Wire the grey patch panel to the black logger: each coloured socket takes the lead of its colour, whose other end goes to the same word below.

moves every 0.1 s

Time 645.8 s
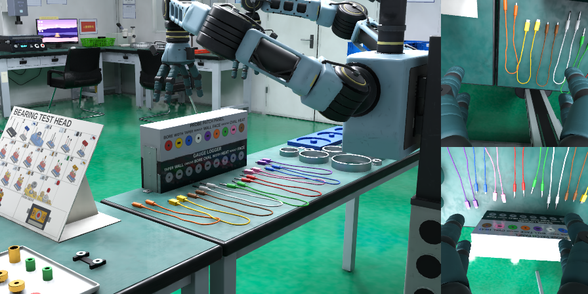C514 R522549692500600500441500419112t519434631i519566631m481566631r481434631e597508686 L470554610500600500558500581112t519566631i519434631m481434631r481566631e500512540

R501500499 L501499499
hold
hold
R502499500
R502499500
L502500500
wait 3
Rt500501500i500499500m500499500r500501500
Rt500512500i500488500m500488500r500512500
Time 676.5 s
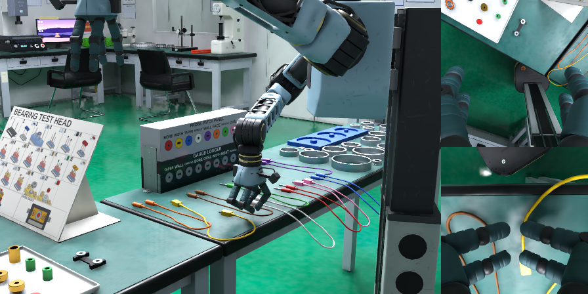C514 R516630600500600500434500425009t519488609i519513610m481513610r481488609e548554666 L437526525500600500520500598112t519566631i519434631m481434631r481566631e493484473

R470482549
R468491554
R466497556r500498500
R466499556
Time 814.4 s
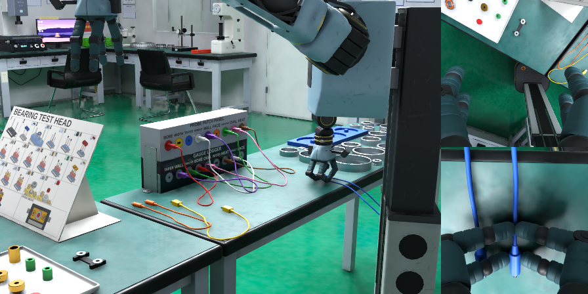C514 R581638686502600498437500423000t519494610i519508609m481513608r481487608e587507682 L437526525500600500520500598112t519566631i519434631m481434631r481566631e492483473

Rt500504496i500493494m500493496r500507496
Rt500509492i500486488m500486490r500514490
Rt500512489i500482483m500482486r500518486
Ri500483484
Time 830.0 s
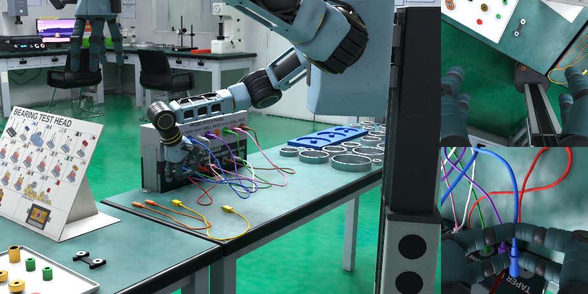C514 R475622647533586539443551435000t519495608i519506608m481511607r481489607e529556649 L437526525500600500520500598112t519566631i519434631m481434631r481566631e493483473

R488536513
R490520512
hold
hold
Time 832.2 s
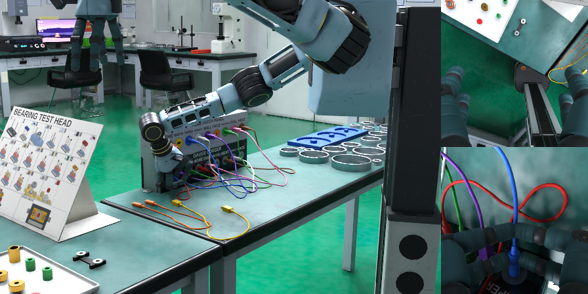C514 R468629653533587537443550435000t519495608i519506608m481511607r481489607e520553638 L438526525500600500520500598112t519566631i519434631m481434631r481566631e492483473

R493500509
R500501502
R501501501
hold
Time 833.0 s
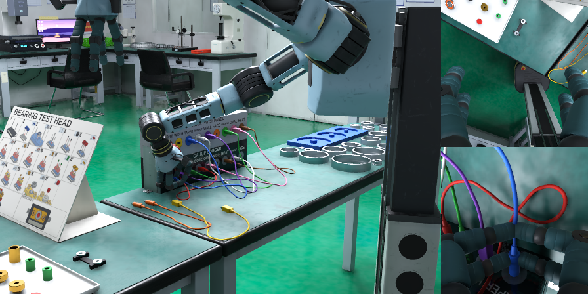C514 R468629653533587537443550435000t519495608i519506608m481510607r481489607e521553639 L438526525500600500520500598112t519566631i519434631m481434631r481566631e492483473

Rt500503496i500492492m500490493r500510493
R501500502t500494500i500503499m500500499r500501499
Rt500489502i500510502m500506502r500495502
R501500501t500488502i500512502m500506502r500495502
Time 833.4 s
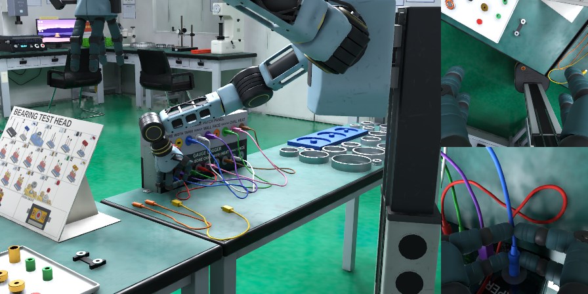C514 R468629653533587537443550435003t519490608i519509607m481512608r481487608e521553639 L437526525500600500520500598112t519566631i519434631m481434631r481566631e492483473

R503500499i500510502m500506502r500495502
R513497488t500497500i500504501m500503501r500496501
R523490478t500496500i500505500m500505500r500493501
R527473475i500503500r500493500
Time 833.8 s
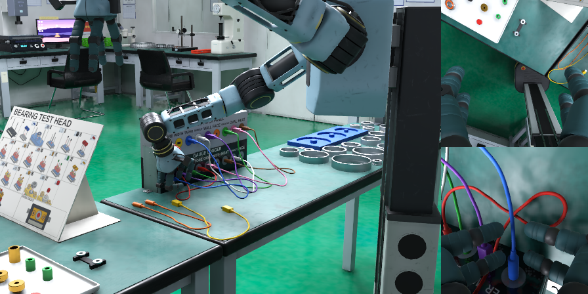C514 R470628650533587537443549434020t519482609i519518609m481518609r481481609e524555642 L437526525500600500520500598112t519566631i519434631m481434631r481566631e493483473

R523455478m500503500r500494500
R516440486497502502500m500501500
R509431491494503505500e510480533
R503430489490504509500r500499500e505470535
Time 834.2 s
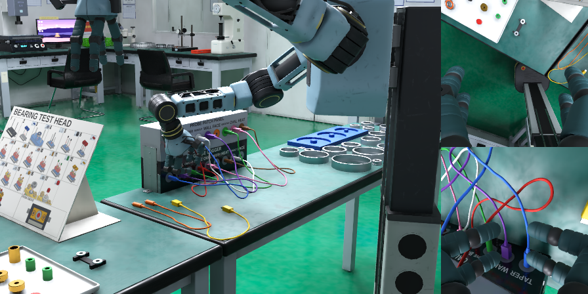C514 R476612644531589534441546433025t519479609i519520609m481521609r481476610e531555652 L437526525500600500520500598112t519566631i519434631m481434631r481566631e493483473

R499437482488505510500r500501500e501465532
R494464467486505511500r500503500e496472519
R490493455486506512500e493483507
R489524453486506513500e497499498
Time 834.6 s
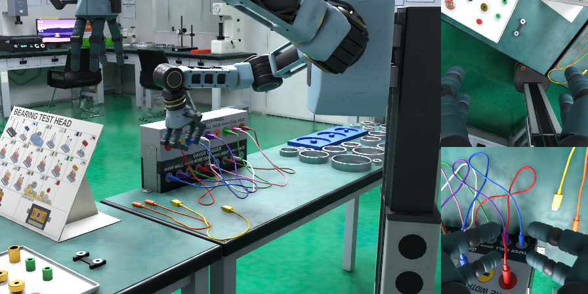C514 R474598635520596520433528431025t519479609i519520609m481521609r481478609e531545660 L438526525500600500520500598112t519566631i519434631m481434631r481566631e493483473

R490543458486506513500e504512495
R494555471486505513500r500501500e512521495
R497559482488504512500e517526495
R501554492491503509500
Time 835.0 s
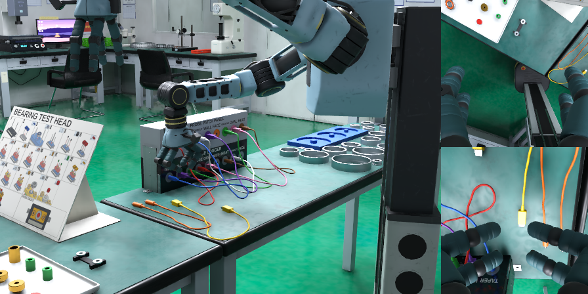C514 R470614624507600505426509433025t519479609i519520609m481521609r481479609e533550659 L437526525500600500520500598112t519566631i519434631m481434631r481566631e493483473

R502544497494502507500
R501528499
hold
hold
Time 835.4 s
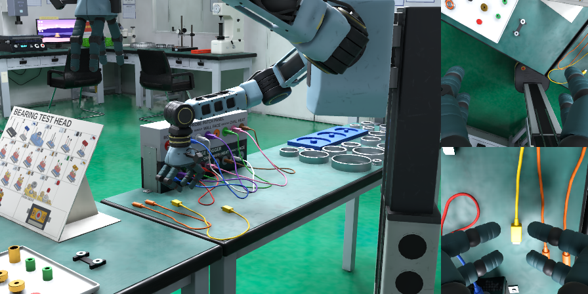C514 R470625623501600500425501434025t519479609i519520609m481521609r481479609e536555658 L437526525500600500520500598112t519566631i519434631m481434631r481566631e493483473

R501501500
hold
hold
R502507499499501500500
R502515497
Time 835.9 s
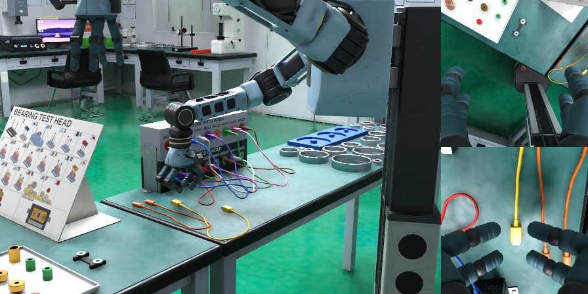C514 R470626623501600500424500434025t519479609i519520609m481521609r481479609e537555658 L437526525500600500520500598112t519566631i519434631m481434631r481566631e493483473

R503523496498501500500
R503526496
R503524497
R502521498t500505500i500495500m500495500r500505500
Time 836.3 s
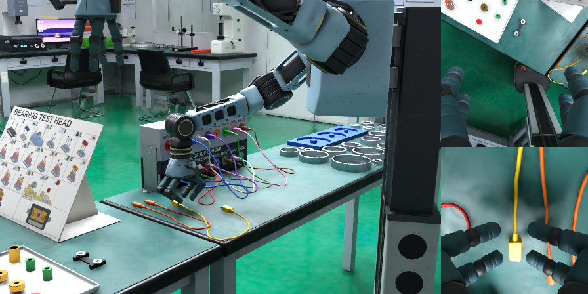C514 R471634622501600498424500435025t519479609i519520609m481521609r481479609e537558655 L437526525500600500520500598112t519566631i519434631m481434631r481566631e493483473

R501517499
R501513499500500500500t500505500i500495500m500495500r500505500
R501508500t500505500i500495500m500495500r500505500
Rt500505500i500495500m500495500r500505500
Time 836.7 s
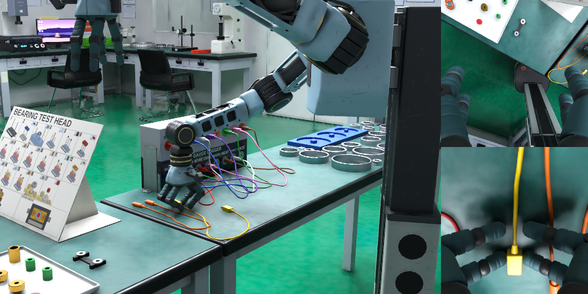C514 R471638621501600498424499435014t519485609i519515609m481515609r481485609e536559653 L438526525500600500520500598112t519566631i519434631m481434631r481566631e493483473

Rt500505500i500495500m500500501r500499501
Rt500505500i500495500
Rt500505500i500495500
Rt500505500i500495500m500501501r500499501
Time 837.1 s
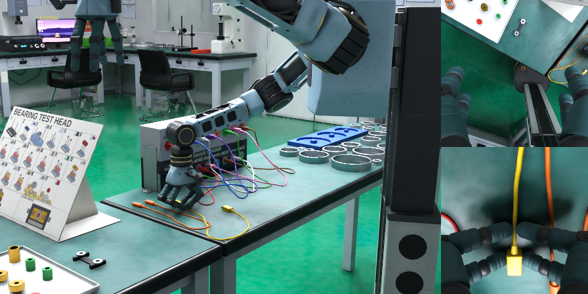C514 R471638621501600498424499435001t519492609i519509609m481515608r481485608e536559653 L438526525500600500520500598112t519566631i519434631m481434631r481566631e492483473

Rt500505500i500495500
Rt500505500i500495500
Rt500503498i500495497m500495498r500505498
Rt500509492i500485488m500485490r500515490
Rt500514486i500479478m500478481r500522481
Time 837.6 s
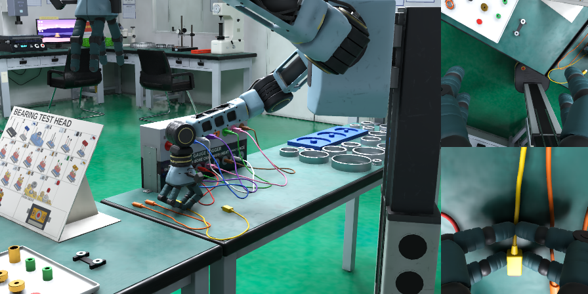C514 R471638621501600498424499435000t519494609i519507609m481514608r481486608e536559653 L438526525500600500520500598112t519566631i519434631m481434631r481566631e492483473

Rt500515485i500478476m500477479r500522479
hold
hold
R502491501
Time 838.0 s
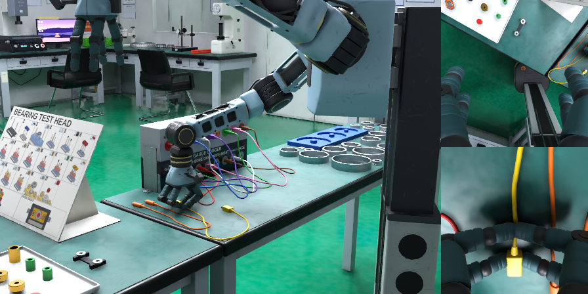C514 R471639621501600498424499435000t519495607i519506608m481513607r481487607e536559653 L437526525500600500520500598112t519566631i519434631m481434631r481566631e492483473

R502479500
R501460500
R501446500500498500500
R501437501500497500500
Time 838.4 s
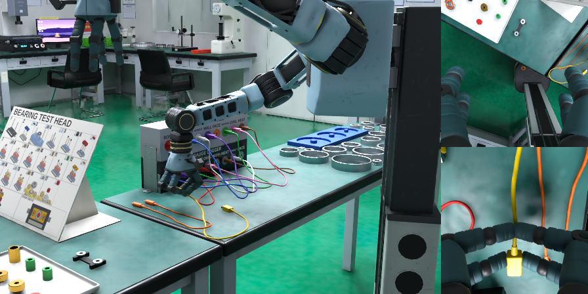C514 R471626621501600498424499435000t519495607i519506608m481513607r481487607e537557657 L437526525500600500520500598112t519566631i519434631m481434631r481566631e493483473

R502433503501496500500
R504434510501495501500
R507437519501495501500
R511447534501494501500e513474526
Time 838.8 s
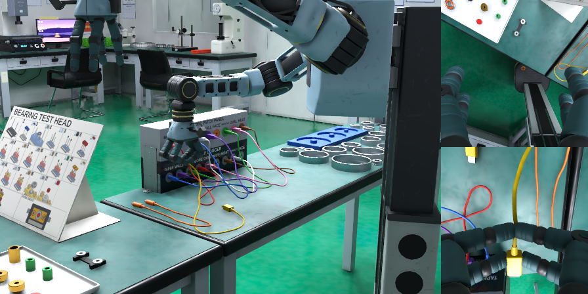C514 R472605625499600499428499431000t519495607i519506608m481513607r481487607e538550663 L437526525500600500520500598112t519566631i519434631m481434631r481566631e493483473

R515459546501494500500e521473529
R518473557501494500500
R519485561501495500500
R516500560501496500500
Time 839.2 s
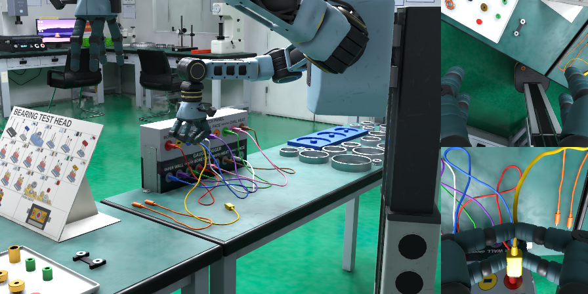C514 R477597643499600500433499426000t519495607i519506608m481513607r481487607e547542673 L437526525500600500520500598112t519566631i519434631m481434631r481566631e493483473

R510512554501496500500
R503521541
R497524526
R496519512
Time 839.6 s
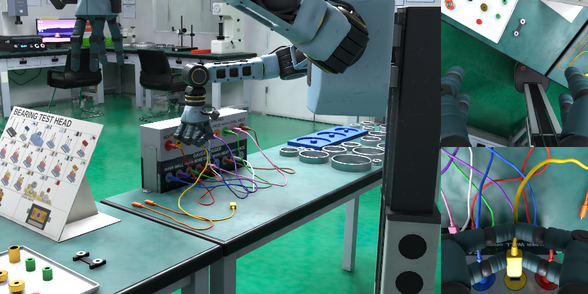C514 R478603656499600500435499424000t519495607i519506608m481513607r481487607e553540676 L437526525500600500520500598112t519566631i519434631m481434631r481566631e492483473

hold
R500503501501500501500
hold
hold
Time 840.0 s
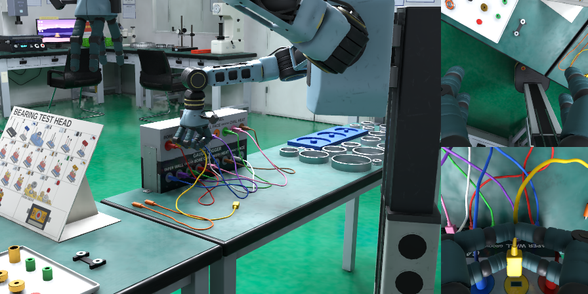C514 R478605657498600501435499424000t519495607i519506608m481513607r481487607e553540676 L437526525500600500520500598112t519566631i519434631m481434631r481566631e493483473

hold
hold
hold
R499499499
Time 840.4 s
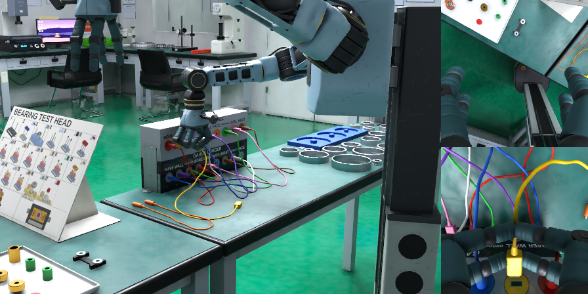C514 R478605657498600501435499424000t519495607i519506608m481513607r481487607e553540676 L437526525500600500520500598112t519566631i519434631m481434631r481566631e492483473

R498497500499500499500
R496496501498500499500
R495496502498500499500
R495498503
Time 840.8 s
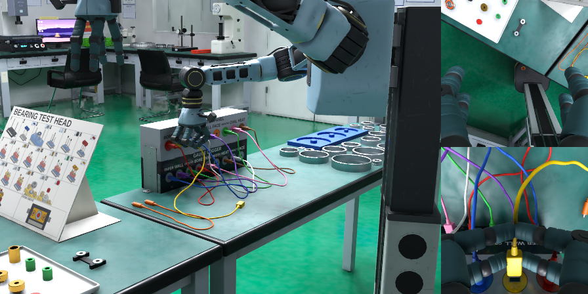C514 R476604658499600499435499424000t519496607i519506608m481513607r481487607e551541675 L437526525500600500520500598112t519566631i519434631m481434631r481566631e493483473

R495499503
R496500504
R496499504
R496499504
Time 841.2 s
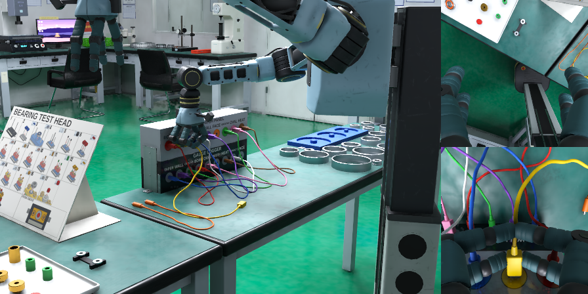C514 R475604659500600499435499424000t519496607i519506608m481513607r481487607e550541675 L438526525500600500520500598112t519566631i519434631m481434631r481566631e493483473

R495499505
R494500506
R493500506
R493500507
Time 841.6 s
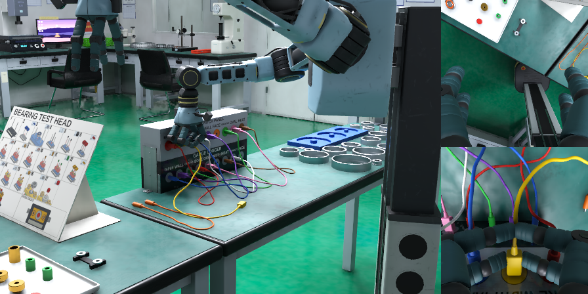C514 R473604660499600499435499424000t519496607i519506608m481513607r481487607e549541674 L438526525500600500520500598112t519566631i519434631m481434631r481566631e492483473

R493500507
R493499507
R492499507
hold
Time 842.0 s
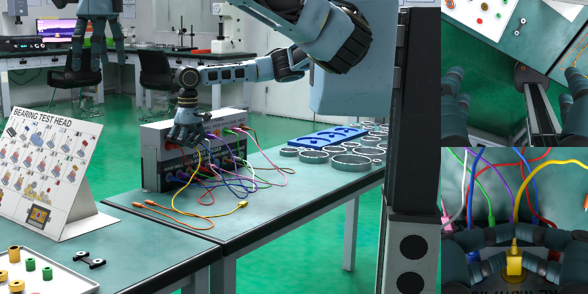C514 R473604660499600499435499424000t519496607i519506608m481512607r481487607e548541673 L438525524500600500520500598112t519566631i519434631m481434631r481566631e492483473

R499501502
R499500502
hold
hold
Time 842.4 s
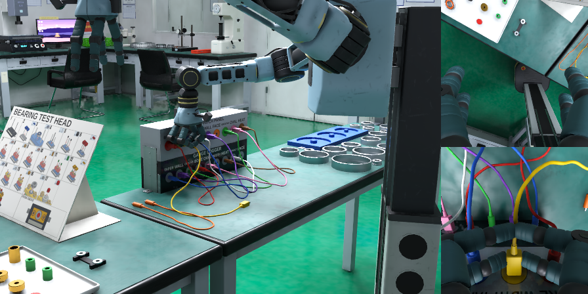C514 R473604660499600499435499424000t519496607i519506608m481512608r481487607e549541674 L438526525500600500520500598112t519566631i519434631m481434631r481566631e492483473

hold
hold
R498499502t500513487i500480478
R499499502t500508492i500486485m500484486r500517486
Rt500496498i500500496m500495496r500506496
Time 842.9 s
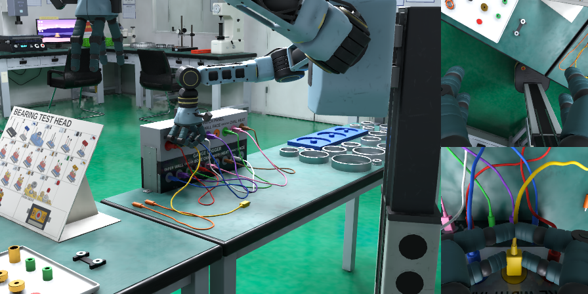C514 R473604660499600499435499424000t519495607i519506608m481513608r481486607e549541674 L438526525500600500520500598112t519566631i519434631m481434631r481566631e492483473

R499499501t500487501i500511501m500505501r500496501
Rt500486503i500514502m500506502r500495502
R500497500t500489503i500514503m500506502r500495502
R505486496t500496501i500507501m500504501r500496501
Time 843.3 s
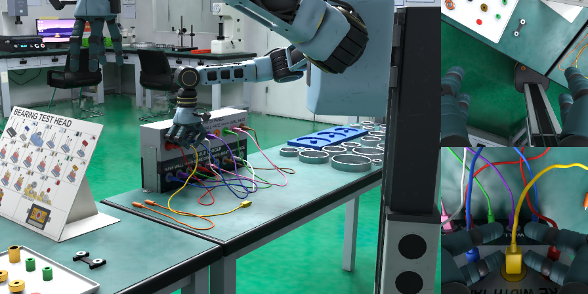C514 R473604660499600499435499424021t519481609i519519609m481518609r481482609e549541674 L437526525500600500520500598112t519566631i519434631m481434631r481566631e492483473

R511474490500502500500t500498500i500504500m500503500r500497500
R522471478500511500500i500501500
R533477467500522499500
R540491458500533499500
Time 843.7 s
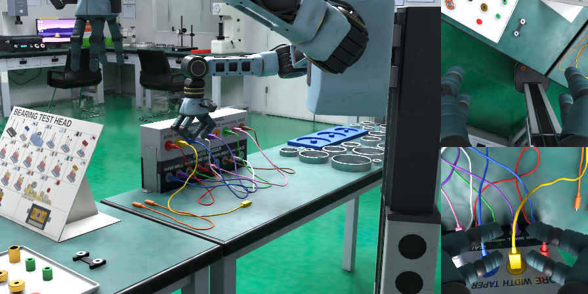C514 R480596653499600499425499434024t519480609i519520609m481521609r481479609e553539676 L438526525500600500520500598112t519566631i519434631m481434631r481566631e493483473

R543504455500540499500
R541515456500544499500
R539522459499546499500
R537527462499546499500
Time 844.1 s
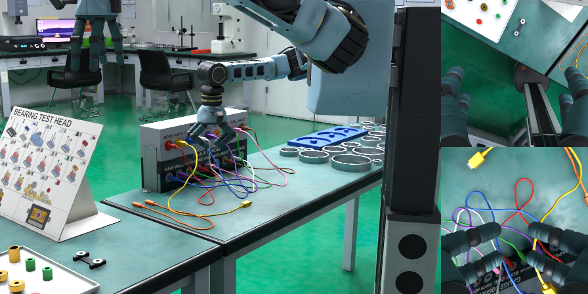C514 R493600639499600500403499478025t519480609i519520609m481521609r481479609e559540677 L437526525500600500520500598112t519566631i519434631m481434631r481566631e492483473

R536529463499546499500
R535531463499546499500
R535533463500545499500
R533536465500542499500
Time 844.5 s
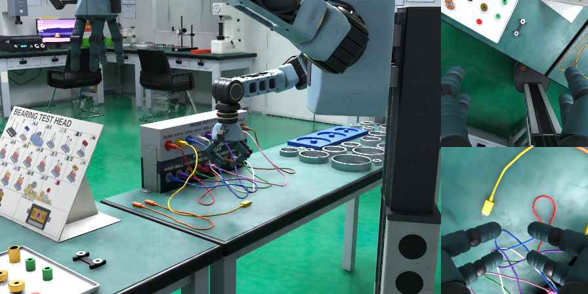C514 R504611627501600500404500529025t519480609i519520609m481521609r481479609e562546675 L437526525500600500520500598112t519566631i519434631m481434631r481566631e492483473

R529539469500538500500e507522489
R521538479499529500500
R513534488500520500500
R506523495500511500500
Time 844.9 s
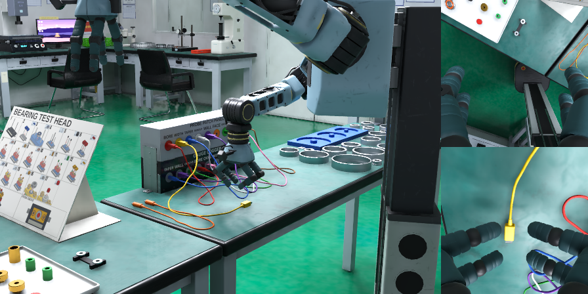C514 R510623620501600500418501558025t519480609i519520609m481521609r481479609e565552672 L437526525500600500520500598112t519566631i519434631m481434631r481566631e492483473

hold
hold
hold
hold
R502508499499501501500
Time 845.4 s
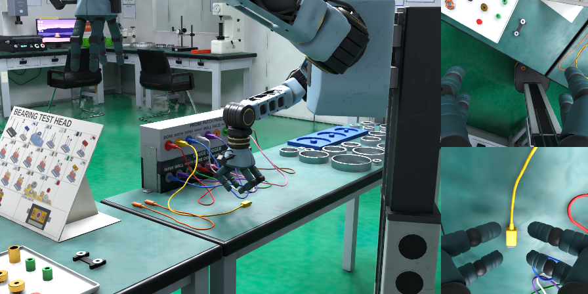C514 R510625620501600500420501560025t519480609i519520609m481521609r481479609e565554671 L437526525500600500520500598112t519566631i519434631m481434631r481566631e492483473

R503516499
R504524498498502502500
R504526498498502502500
R503525499
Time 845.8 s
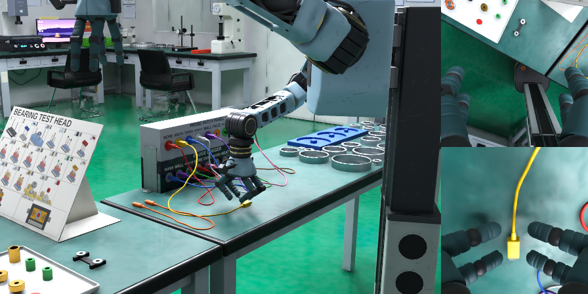C514 R511633619499600498421501562025t519480609i519520609m481521609r481479609e566555670 L437526525500600500520500598112t519566631i519434631m481434631r481566631e492483473

R502521499t500505500i500495500m500495500r500505500
R501517499500501501500
R501513500t500505500i500495500m500495500r500505500
R501508500t500505500i500495500m500495500r500505500
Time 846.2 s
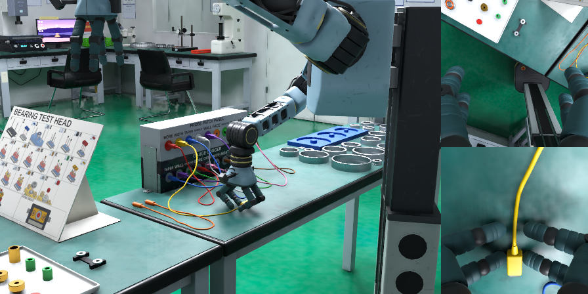C514 R511638619498600498422500563014t519485609i519516609m481516609r481484609e567558668 L437526525500600500520500598112t519566631i519434631m481434631r481566631e492483473

Rt500505500i500495500m500495500r500505500
Rt500505500i500495500m500501501r500499501
R501503500t500505500i500495500
Rt500505500i500495500
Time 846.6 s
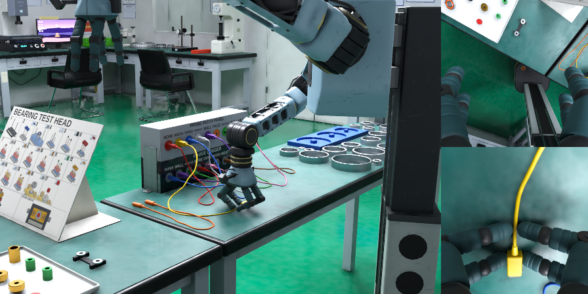C514 R511638619498600498422500563002t519491609i519510609m481515608r481485608e566558668 L438526525500600500520500598112t519566631i519434631m481434631r481566631e492483473

Rt500505500i500495500
Rt500505500i500495500
Rt500505500i500495500
Rt500503497i500495496m500496498r500504498
Rt500509491i500485487m500485490r500515490
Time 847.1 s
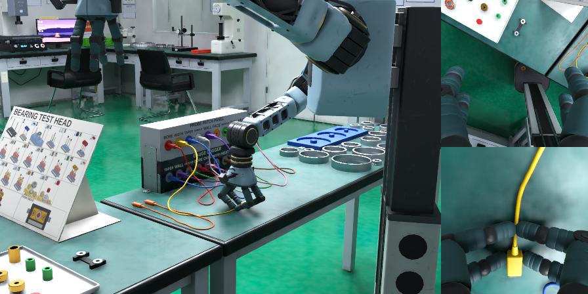C514 R511638619498600498422500563000t519494609i519508609m481515608r481485608e567558668 L438526525500600500520500598112t519566631i519434631m481434631r481566631e492483473

Rt500514486i500478478m500478481r500522481
Rt500515485i500478476m500478479r500522479
Rm500479480r500521480
Ri500479477
R502495500
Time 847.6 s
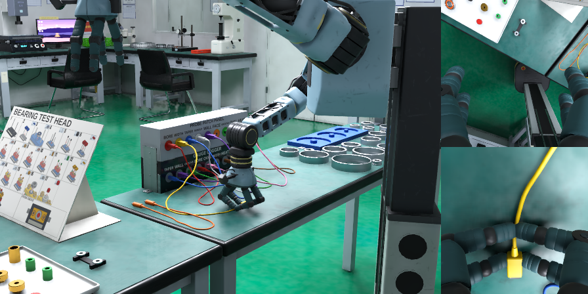C514 R511639619498600498422500563000t519496608i519506608m481513607r481487607e567558668 L437526525500600500520500598112t519566631i519434631m481434631r481566631e492483473

R502484500
R502466499500495500500
R502450498500485500500
R503438497500475500500
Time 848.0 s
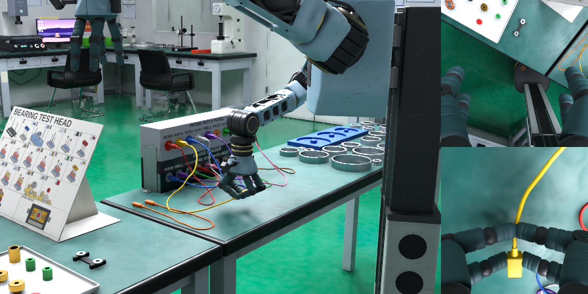C514 R512628619498600498417500556000t519496608i519506608m481513607r481487607e567555671 L437526525500600500520500598112t519566631i519434631m481434631r481566631e492483473

R503432498500467500500
R503431501501462499500
R503432507501460499500
R502442521501459499500t500514487
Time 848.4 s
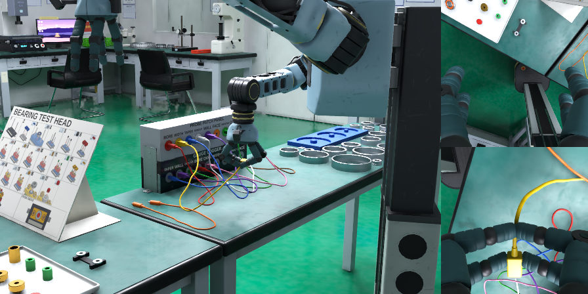C514 R512605620499600498402499517000t519496607i519506608m481513607r481487607e565546676 L437526525500600500520500598112t519566631i519434631m481434631r481566631e492483473

R502459540501459499500
R501476557501460499500
R500488567501461500500 L502499500
R500493570501464500500
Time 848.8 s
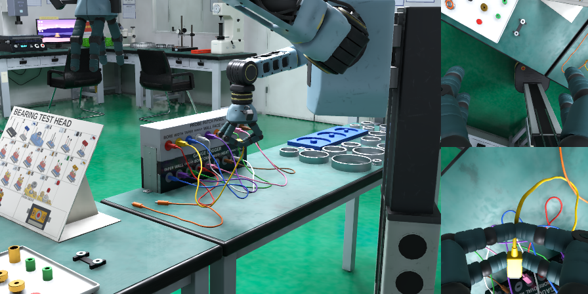C514 R512597638500600498404500472000t519496607i519506608m481513607r481487607e572530682 L438526525500600500520500598112t519566631i519434631m481434631r481566631e492483473

R499495571502467500500
R499496570502470501500
R499496570502472501500
R500496570501475501500
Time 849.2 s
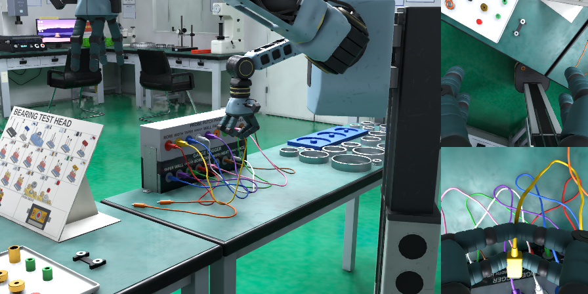C514 R512596661500600500419500442000t519496607i519506608m481513607r481487607e580516683 L437526525500600500520500598112t519566631i519434631m481434631r481566631e492483473

R500496571501479501500
R500506565501483501500
R498524554502486501500
R497543538502490500500
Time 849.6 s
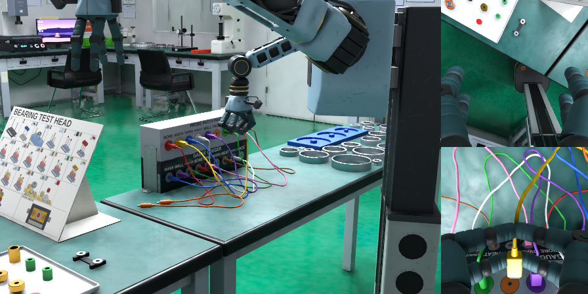C514 R512600682499600500432499427000t519496607i519506608m481513607r481487607e582512683 L438526525500600500520500598112t519566631i519434631m481434631r481566631e492483473

R497558521502493500500
R496564510
R496566504
R493557504
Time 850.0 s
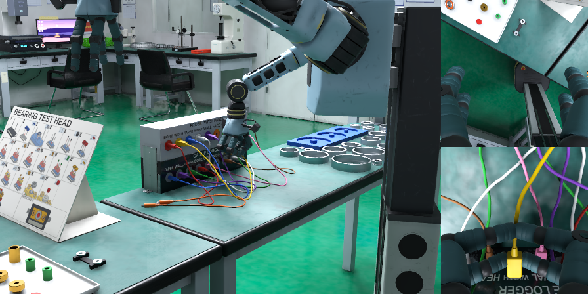C514 R510620687499600501435500424000t519496607i519506608m481513607r481487607e577524683 L438526525500600500520500598112t519566631i519434631m481434631r481566631e492483473

R489544507e480535493
R488528509
R491514506
hold
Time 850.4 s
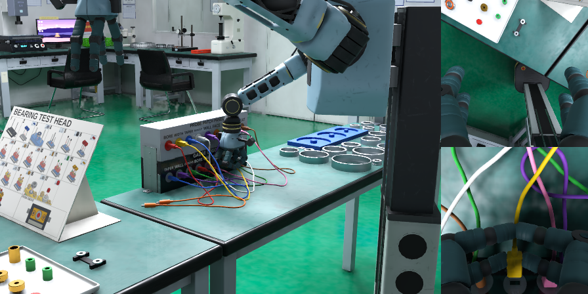C514 R506629690499600501435500424000t519496607i519506608m481513607r481487607e572533681 L437526525500600500520500598112t519566631i519434631m481434631r481566631e492483473

hold
hold
hold
R500500500
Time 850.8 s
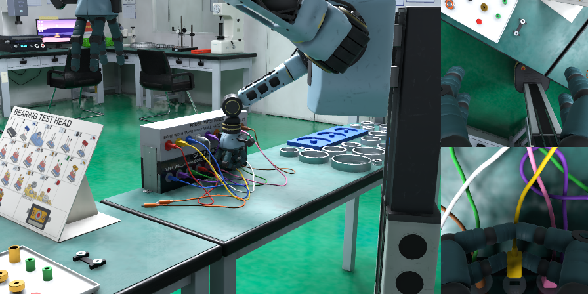C514 R506630690499600502435501424000t519496607i519506608m481513607r481487607e572534681 L438526525500600500520500598112t519566631i519434631m481434631r481566631e492483473

R499500501499500498500
R497500503498500497500
R496500504
R495500504
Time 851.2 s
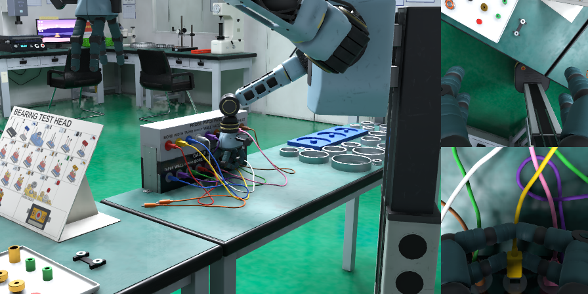C514 R505629691501600501435501424000t519496607i519506608m481513607r481487607e570535681 L438526525500600500520500598112t519566631i519434631m481434631r481566631e492483473

R495500504
R495500504
R494500504
R494501504
